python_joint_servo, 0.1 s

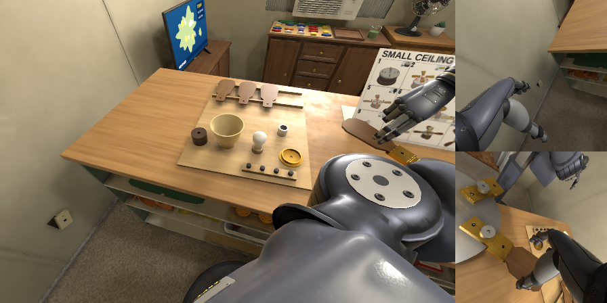R joints 80 133 -80 83 132 -108 -128, 90 -630 160, 20 -4 -98, 14 99 -1, 88, tips 15 -5 124, 24 98 125, 6 98 125, -10 40 66, -22 39 60. L joints 66 94 -38 138 86 -82 46, 380 331 222, 0 0 -100, -100 0 0, 96, tips 15 12 123, 21 -106 124, 4 -106 125, -13 -107 122, -28 -104 102. Torso joints 654. Base. Head -40 50. Camera 109 -49 503, 49 -41 -77, -64 -77 0
right.servo_j([1.401, 2.319, -1.403, 1.446, 2.303, -1.888, -2.237])
right.gripper.move(0.088)
right.move_thumb(0.015, -0.005, 0.124)
right.move_index(0.024, 0.098, 0.125)
right.move_middle(0.006, 0.098, 0.125)
right.move_ring(-0.010, 0.040, 0.066)
right.move_little(-0.022, 0.039, 0.060)
left.servo_j([1.160, 1.632, -0.655, 2.410, 1.502, -1.438, 0.810])
left.gripper.move(0.096)
left.move_thumb(0.015, 0.012, 0.123)
left.move_index(0.021, -0.106, 0.124)
left.move_middle(0.004, -0.106, 0.125)
left.move_ring(-0.013, -0.107, 0.122)
left.move_little(-0.028, -0.104, 0.102)
torso.move(0.654)
base.move(0.000, 0.000, 0.000)
head.move(-0.695, 0.880)

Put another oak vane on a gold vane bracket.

right.servo_j([1.401, 2.319, -1.403, 1.447, 2.303, -1.888, -2.236])
right.move_index(0.024, 0.097, 0.125)
right.move_little(-0.021, 0.039, 0.060)
left.servo_j([1.159, 1.633, -0.656, 2.409, 1.502, -1.437, 0.809])
base.move(0.000, 0.000, 0.015)
head.move(-0.694, 0.880)
